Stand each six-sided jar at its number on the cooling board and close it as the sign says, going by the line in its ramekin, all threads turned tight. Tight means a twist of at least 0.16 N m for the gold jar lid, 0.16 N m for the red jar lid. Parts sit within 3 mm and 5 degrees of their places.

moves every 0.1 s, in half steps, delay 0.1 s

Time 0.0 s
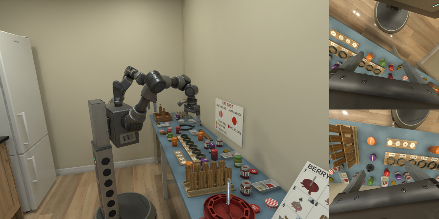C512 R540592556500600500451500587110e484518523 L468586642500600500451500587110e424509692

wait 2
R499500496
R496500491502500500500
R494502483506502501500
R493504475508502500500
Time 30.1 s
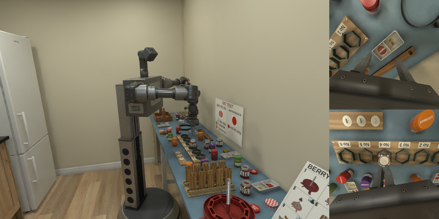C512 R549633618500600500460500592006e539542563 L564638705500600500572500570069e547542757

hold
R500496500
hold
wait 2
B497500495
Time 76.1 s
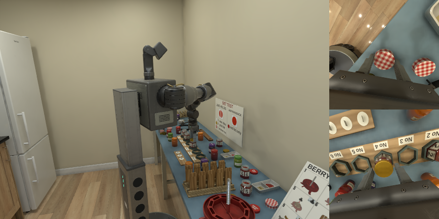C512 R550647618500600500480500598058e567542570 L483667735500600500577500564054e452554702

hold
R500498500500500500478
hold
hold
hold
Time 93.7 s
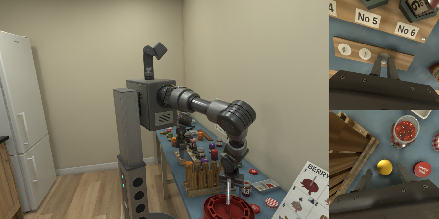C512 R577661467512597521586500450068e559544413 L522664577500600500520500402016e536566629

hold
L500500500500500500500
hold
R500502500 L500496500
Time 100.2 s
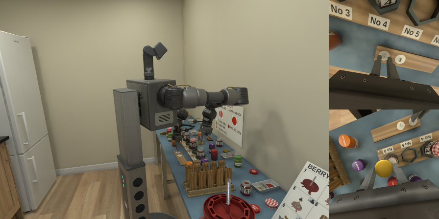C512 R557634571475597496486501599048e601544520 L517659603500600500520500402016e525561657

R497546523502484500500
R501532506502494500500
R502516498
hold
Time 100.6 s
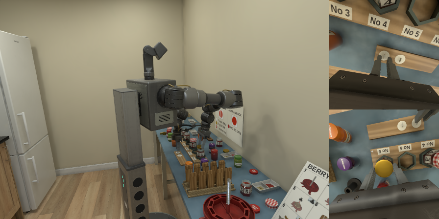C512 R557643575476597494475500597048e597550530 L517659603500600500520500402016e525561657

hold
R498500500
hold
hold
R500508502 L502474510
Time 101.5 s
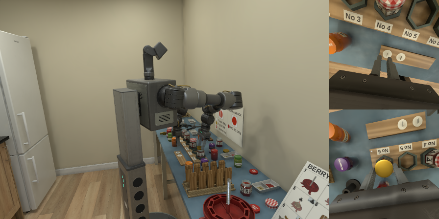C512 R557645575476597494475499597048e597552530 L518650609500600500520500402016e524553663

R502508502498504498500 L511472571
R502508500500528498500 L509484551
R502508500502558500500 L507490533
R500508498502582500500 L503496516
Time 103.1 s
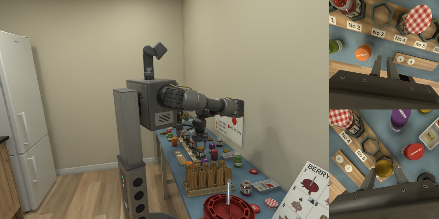C512 R557646575510597523593500462049e597561525 L521643626500600500520500402016e512543678

R498504500500600500500e454434610
R498504500500600500500e452452592
R498504500500592500500e455460575
R500504500500558500500
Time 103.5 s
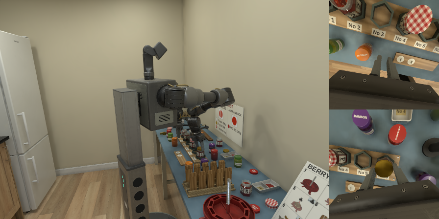C512 R556646575523597511544500410048e589548547 L521643626500600500520500402016e512543678

hold
R500504500
R500504500500502500500
hold
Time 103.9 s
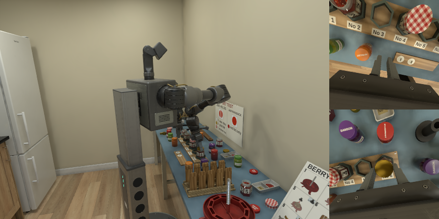C512 R556646575525597505520500402048e585545552 L521643626500600500520500402016e512543678

hold
R498504500498500500510
hold
hold
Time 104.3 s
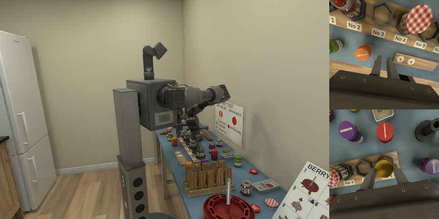C512 R556646575525597505519500402048e585545552 L520643626500600500520500402016e512543678

R502500500
R502498500500494502500 L499500494
R500498500498462509500e522488471 L496504470e527504476
R502496500494428518500 L491512441e549514451
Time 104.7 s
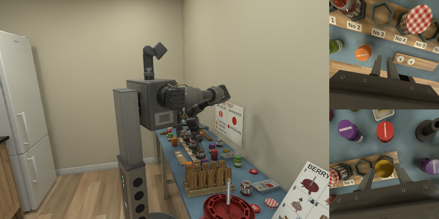C512 R556647575524597505521500402058e585545552 L520643626500600500520500402016e512543678

R503498497488408521500 L490528414500502500500
R503502497484400520500 L487542403
R500502500483396516500 L487554423
R498500502484392512500 L490560455
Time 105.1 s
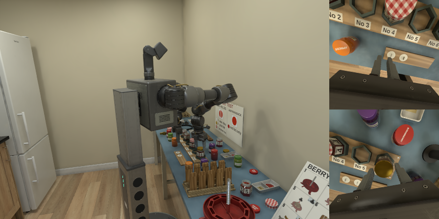C512 R557647575507600506573499432058e592542542 L518648609500600500519500402016e524550663

R497500503489392504500 L494550483
R498500502496394501500 L497534497
R500500500500392500500e499494504 L500518500e495514503
R500500498500392502500 Le500502498
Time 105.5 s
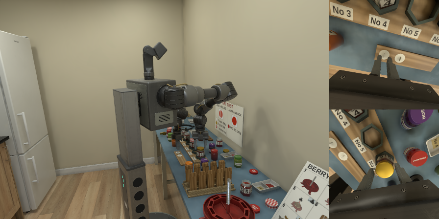C512 R557647576500600500600500504058e592539543 L517659603500600500519500402016e525561657

R500500498500392500500e497494505 Le502498498
R500500500500392500500e502504498 Le500498502
R498500500500390500500
R500500500500392500500e498498502 Le500500498
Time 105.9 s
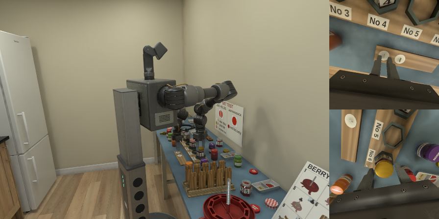C512 R557647575500600500567500574058e592539543 L517659603500600500519500402016e525561657

R502500500500392500500e502506498 Le500500500
R500500500500394500500
R500500498500402500500
R500500500500416500500
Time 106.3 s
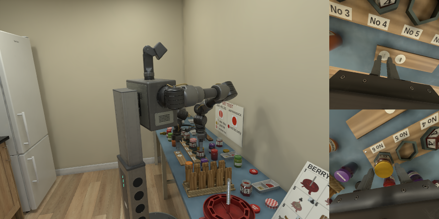C512 R557647575500600500495500600058e592539543 L517659603500600500519500402016e525561657

R498500500500450500500
hold
R502500500500498500500
R502500500
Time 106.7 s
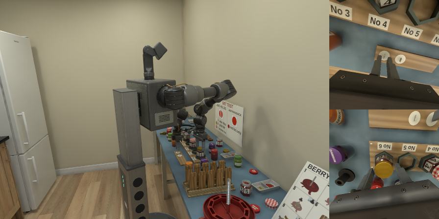C512 R556647575500600500456500590058e591537544 L517659603500600500519500402016e525561657

hold
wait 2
R500500500500500500478
hold
hold
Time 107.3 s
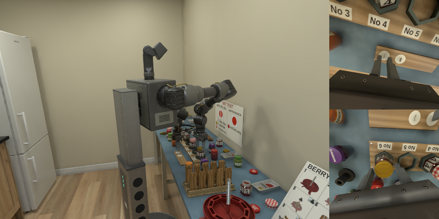C512 R557647575500600500456500590049e591537544 L517659603500600500519500402016e525561657

hold
R498500500500516500500 L500506500500502500500
R498504500500546500500 L500518498500508500500
R498506500500576500500 L500524498500510500500
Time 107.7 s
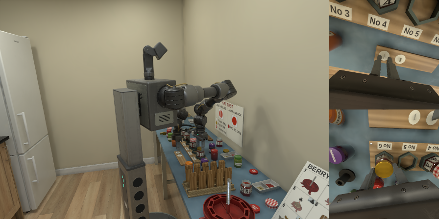C512 R557647575500600500460500592048e591537544 L517660603500600500519500402016e525561657

R498506500500598500500 L500520498
R498506500500608500500 L500512500
R498506500500612500500
R498506500500612500500e504522491
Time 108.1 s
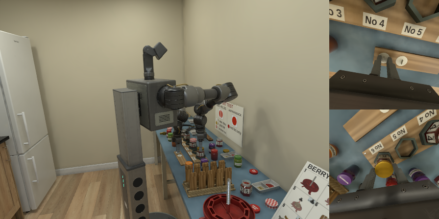C512 R557647575501600500524500597048e592541542 L517664603500600500514500401016e524565657

R498506500500612500500 L500500500
R498506500500614500500
R498506500500612500500
R498506500500612502500
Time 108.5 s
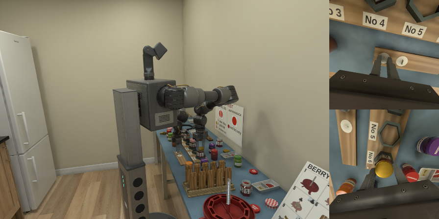C512 R557647575501600500588499548048e593546539 L517664603500600500514500401016e524565657

R498506500500612500500e502520491
R498506500500612500500
R498506500500612500500
R498506500500610500500
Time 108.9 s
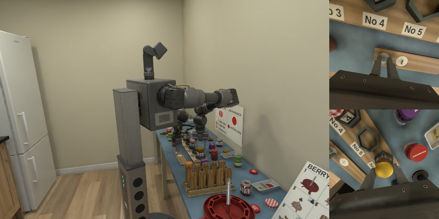C512 R557647575500600500592500460048e594551537 L517664603500600500514500401016e524565657

R498506500500612500500
R498506500500612500500e500510498
R498506500500610500500e499496504
R498506500500586500500
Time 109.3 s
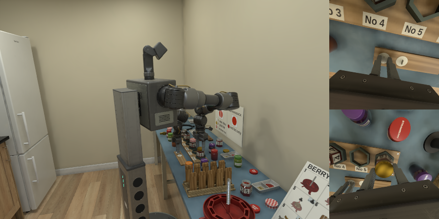C512 R557647575500600500544500410048e594553535 L517664603500600500514500401016e524565657

R500506500500546500500
R500504500
hold
hold
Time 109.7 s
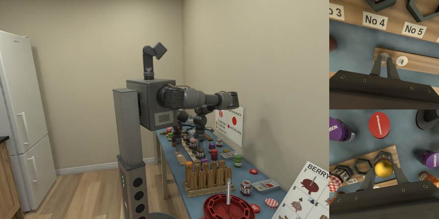C512 R556648575500600500508500400049e594553536 L517664603500600500514500401016e524565657

hold
hold
hold
L502500500
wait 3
R502504502500506500520 L500500500500500500484
hold
hold
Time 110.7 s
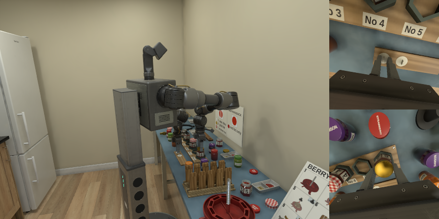C512 R556648575500600500508500400049e594553536 L517664603500600500514500401011e524565657

R500502500
hold
R498500500500500500500
R500484498 L500486502
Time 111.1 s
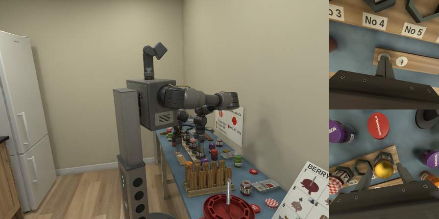C512 R557648575500600500506500400069e594553535 L517664603500600500514500401000e524565657

R502456498e507452503 L502462508
R511428483e511416496 L509440531
R521412457e523404466 L516432566
R536418429e533418425 L524434593
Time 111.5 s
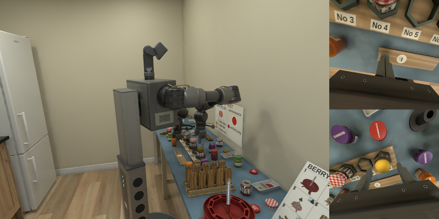C512 R558637573500600500506500400069e596544535 L519655608500600500514500401000e525558659

R548440408e537440396 L527446605
R555462394 L530456610
R558478387 L531464614
R559488385 L532470618
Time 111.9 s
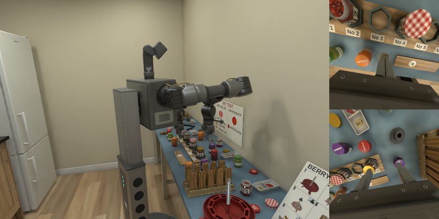C512 R570625550500600500506500400069e604529507 L526643634500600500514500401000e507541682

R559496387 L531474616
R559502385 L532476620
R559508387 L530480618e449470529
R559510387e469504355 L529486616
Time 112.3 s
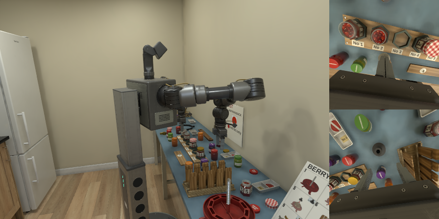C512 R581625528500600500506500400069e604530482 L532638656500600499514499401000e496536690

R559512387e459504366 L530492612
R558512389e450516374 L525504597
R559512387 L520520575
R559516385 L513530548
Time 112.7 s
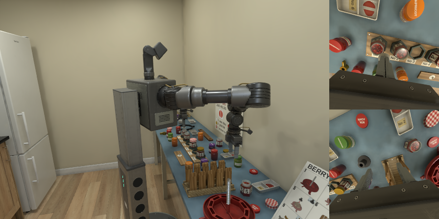C512 R593627504500600500506500400069e595532453 L537638678500600499514499401000e490532693

R559520387 L507530521
R560524389 L501522504
R558530391
R557538394
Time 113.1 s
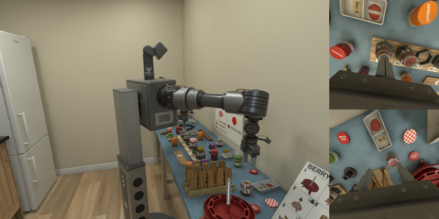C512 R606632480500600500506500400069e583536433 L539643682500600500514500401000e491536693

R555548396
R551560405
R544574419
R532580442
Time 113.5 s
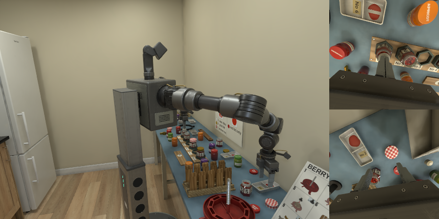C512 R618646457499600500506500400069e577541427 L539643682500600500514500401000e491536693

R520576467
R508562490
R502544500
R500524502
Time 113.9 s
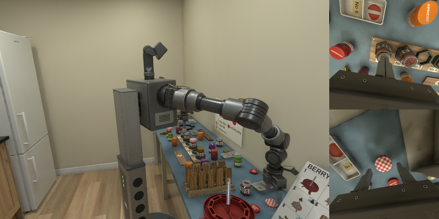C512 R620658452500600500506500400069e580546431 L539643682500600500514500401000e491536693

R498510502
hold
R500500500
hold
hold
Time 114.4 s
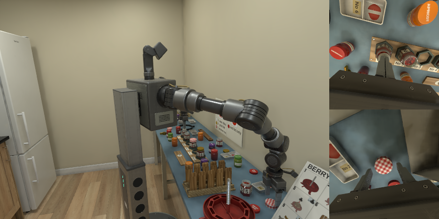C512 R620660452500600500506500400069e581547432 L539643682500600500514500401000e491536693

R498516502 L498512500
R498532502 L498522500
R498534500 L498522500
R500524500 L500522500
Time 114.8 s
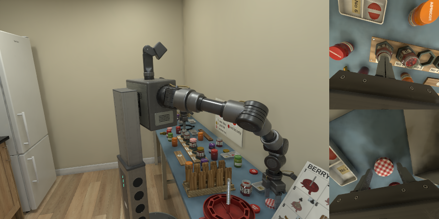C512 R620665452500600500506500400069e582549433 L538645682500600500514500401000e491538693

Le500520500
R502502502
hold
hold
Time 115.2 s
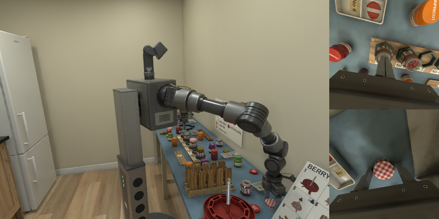C512 R620667452500600500506500400069e583550435 L539647682500600500514500401000e491540692

R498500500500500500480 L498502500500500500510
L498502500500500500508
hold
hold
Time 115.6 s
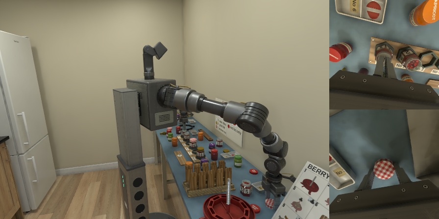C512 R620667452500600500506500400055e583551435 L538648682500600500514500401006e491540693

L500496500
R500500498500500500493 L502484500
L502474500
R500500500 L500474500
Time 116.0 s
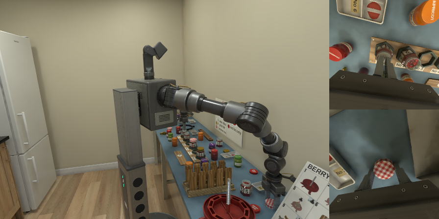C512 R620667452500600500506500400055e583551435 L539646682500600500514500401006e491540693

L498480500
L498490500
L500496500
hold
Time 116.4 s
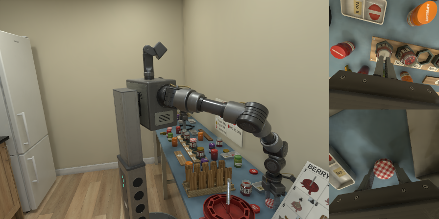C512 R620667452500600500506500400055e583551435 L538642682500600500514500401006e490537693

hold
R500470500
R497438505
R489408517
R482392532
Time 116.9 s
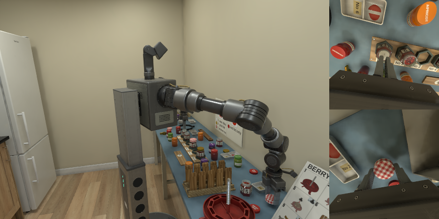C512 R620658453500600500506500400055e581547432 L539642682500600500514500401006e490537693

R473392553
R462406572
R454424590
R448440601
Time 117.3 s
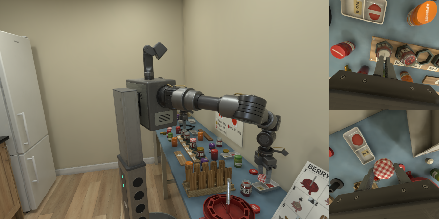C512 R613637465501600500506500400055e576540426 L538642682500600500514500401006e490537693

R444454608
R442468611e549484555 Le500500502
R441478615e556484572
R441486615e562488587
